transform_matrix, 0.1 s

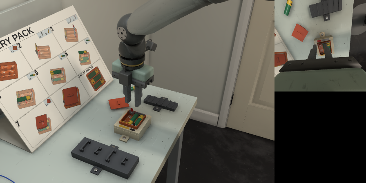R 591 -40 879, 0 0 -100, -99 13 0, 24. Camera 272 576 1387, 37 -74 -57, -90 -44 0
matrix: -0.127 -0.992 -0.002 0.591 -0.992 0.127 0.000 -0.040 0.000 0.002 -1.000 0.879; gripper: 0.024

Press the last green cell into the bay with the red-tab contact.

matrix: -0.285 -0.959 -0.002 0.615 -0.959 0.285 0.000 -0.081 0.000 0.002 -1.000 0.886
